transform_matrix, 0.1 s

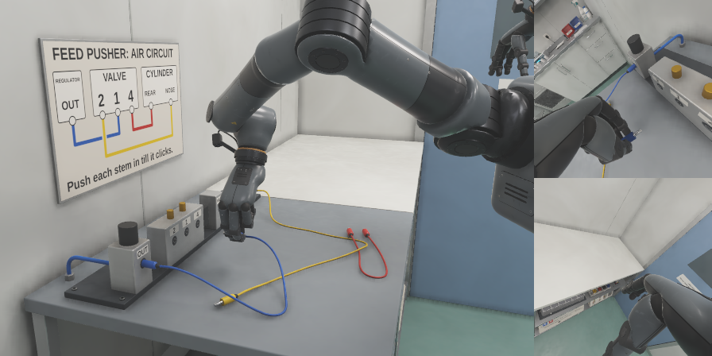R 535 -152 379, 0 0 -100, 100 0 0, 96, tips 17 -13 122, 29 106 124, 6 107 125, -18 107 121. L 259 582 79, 19 -9 -98, 88 -43 21, 6, tips 16 -35 124, 25 -58 125, 6 -57 125, -14 -43 56. Base. Camera -625 645 430, 96 -13 -26, -14 -99 0
right matrix: -0.001 1.000 0.000 0.535 1.000 0.001 0.001 -0.152 0.001 0.000 -1.000 0.379; gripper: 0.096; thumb: 0.017 -0.013 0.122; index: 0.029 0.106 0.124; middle: 0.006 0.107 0.125; ring: -0.018 0.107 0.121
left matrix: 0.441 0.877 0.192 0.259 0.898 -0.431 -0.093 0.582 0.001 0.213 -0.977 0.079; gripper: 0.006; thumb: 0.016 -0.035 0.124; index: 0.025 -0.058 0.125; middle: 0.006 -0.057 0.125; ring: -0.014 -0.043 0.056
base: 0.000 0.000 0.000

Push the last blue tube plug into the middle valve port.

right matrix: -0.001 1.000 0.000 0.536 1.000 0.001 0.000 -0.151 0.000 0.000 -1.000 0.379
left matrix: 0.425 0.886 0.185 0.272 0.905 -0.416 -0.089 0.611 -0.002 0.205 -0.979 0.074; gripper: 0.000; thumb: 0.020 -0.059 0.114; index: 0.023 -0.045 0.120; middle: 0.006 -0.046 0.119; ring: -0.013 -0.043 0.056
